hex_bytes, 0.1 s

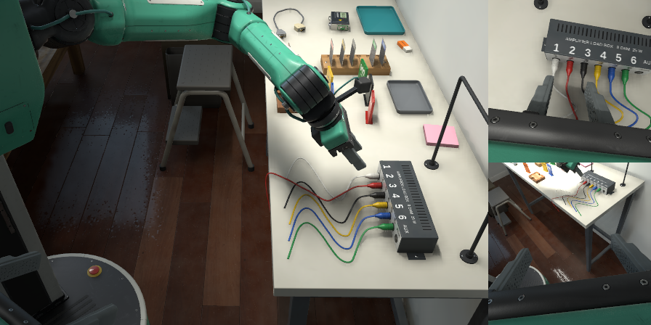R -189 446 299, 51 50 71, 82 -2 -57, 110. L 235 680 781, 60 80 3, -1 4 -100, 44. Camera 790, 0 67 74, 100 0 0

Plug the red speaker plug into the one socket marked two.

done
